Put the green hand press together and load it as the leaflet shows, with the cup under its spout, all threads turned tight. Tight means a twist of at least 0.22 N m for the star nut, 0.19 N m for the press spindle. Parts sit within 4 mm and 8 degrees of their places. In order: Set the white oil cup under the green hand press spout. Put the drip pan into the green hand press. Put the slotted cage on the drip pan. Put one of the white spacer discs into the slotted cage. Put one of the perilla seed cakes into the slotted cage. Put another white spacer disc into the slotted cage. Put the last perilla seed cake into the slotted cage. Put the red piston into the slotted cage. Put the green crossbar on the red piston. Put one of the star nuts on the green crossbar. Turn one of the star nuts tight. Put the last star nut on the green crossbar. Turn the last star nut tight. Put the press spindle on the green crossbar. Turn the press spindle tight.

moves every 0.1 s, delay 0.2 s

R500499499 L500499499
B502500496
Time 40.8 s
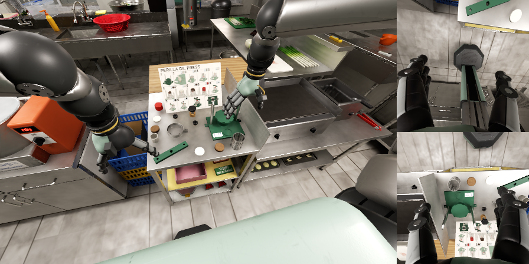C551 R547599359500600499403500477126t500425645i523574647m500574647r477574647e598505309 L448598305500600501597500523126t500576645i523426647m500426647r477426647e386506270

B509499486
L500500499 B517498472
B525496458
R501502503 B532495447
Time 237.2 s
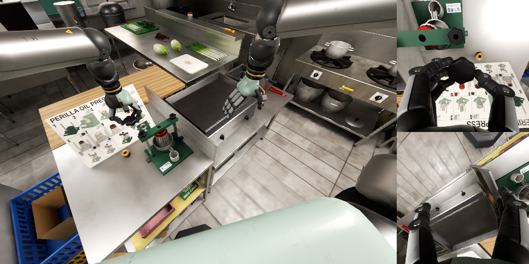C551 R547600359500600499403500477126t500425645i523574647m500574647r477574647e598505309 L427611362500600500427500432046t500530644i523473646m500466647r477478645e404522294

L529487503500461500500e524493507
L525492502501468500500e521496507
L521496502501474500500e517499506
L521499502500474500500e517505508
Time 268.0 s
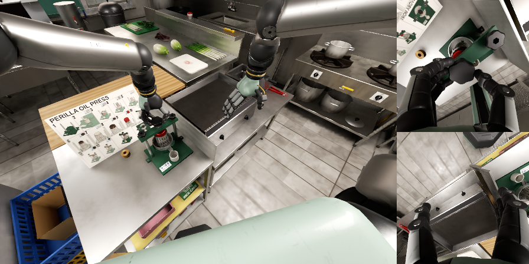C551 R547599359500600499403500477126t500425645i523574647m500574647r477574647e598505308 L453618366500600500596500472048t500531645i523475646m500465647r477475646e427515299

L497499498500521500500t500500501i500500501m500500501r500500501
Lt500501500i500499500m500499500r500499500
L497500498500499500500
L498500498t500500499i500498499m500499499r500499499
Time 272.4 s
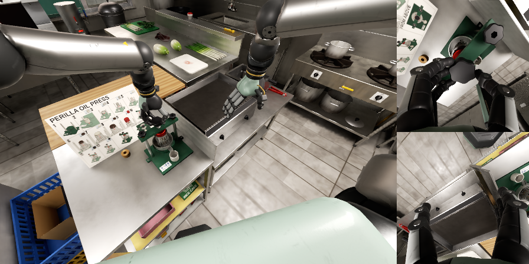C551 R547599359500600499403500477126t500425645i523574647m500574647r477574647e598505309 L453619366500600499598500479048t500532645i523474646m500467647r477480645e423521301

Li500499500m500499500r500498500
Lt500502500i500497500m500497500r500496500
Lt500506499i500491500m500494499r500488500
Lt500511499i500488500m500491499r500480500
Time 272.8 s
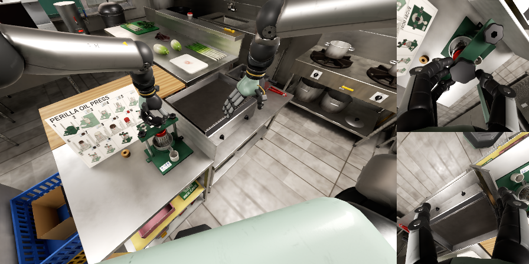C551 R547599359500600499403500477126t500425645i523574647m500574647r477574647e598505309 L453619366500600500598500478051t500534645i523473646m500466647r477478645e423521300

Li500489500m500494499r500478500
L499493498t500504500m500497500r500488501
L498485497500501500500m500501500r500497501
L495473497
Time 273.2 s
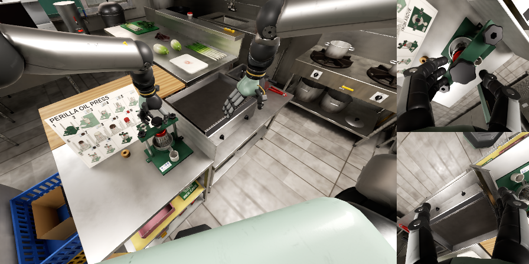C551 R547599359500600499403500477126t500425645i523574647m500574647r477574647e598505308 L453618366500600500597500477067t500543644i523461646m500458646r477458646e423520300

L489463496
L478462493
L469468491r500501500
L468477491t500499500
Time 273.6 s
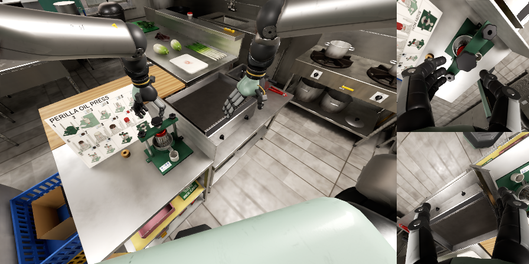C551 R547599359500600499403500477126t500425645i523574647m500574647r477574647e597505308 L447604365500600500597500476065t500542645i523460646m500459647r477459647e420512295

L474486493
L483492495
L490495497
hold
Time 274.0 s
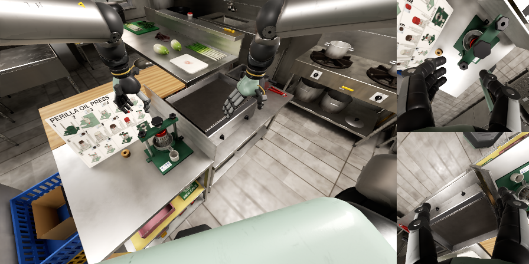C551 R547599359500600499403500477126t500425645i523574647m500574647r477574647e598505309 L437597362500600500597500476065t500542645i523460646m500459647r477460647e415507291

L499499498
hold
hold
hold
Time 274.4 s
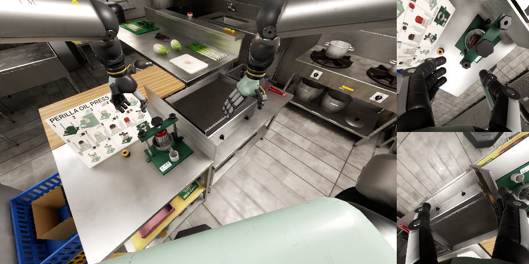C551 R547599359500600499403500477126t500425645i523574647m500574647r477574647e598505308 L436596362500600500597500476065t500542645i523460646m500459647r477460647e414507290

hold
hold
hold
hold
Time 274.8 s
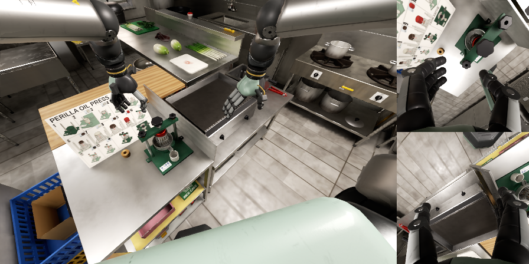C551 R547599359500600499403500477126t500425645i523574647m500574647r477574647e598505308 L436596362500600500597500476065t500542645i523460646m500459647r477460647e414507290

hold
hold
hold
hold
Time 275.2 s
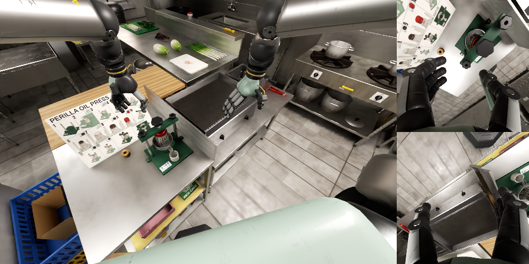C551 R547599359500600499403500477126t500425645i523574647m500574647r477574647e598505308 L436596362500600500597500476065t500542645i523460646m500459647r477460647e414507290

hold
hold
hold
hold
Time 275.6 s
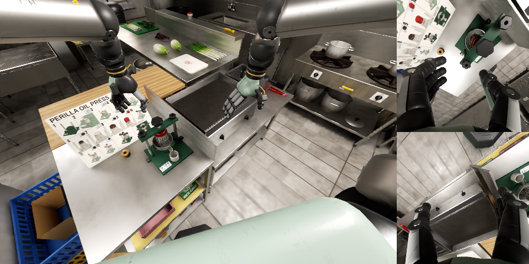C551 R547599359500600499403500477126t500425645i523574647m500574647r477574647e598505308 L436596362500600500597500476065t500542645i523460646m500459647r477460647e414507290

done
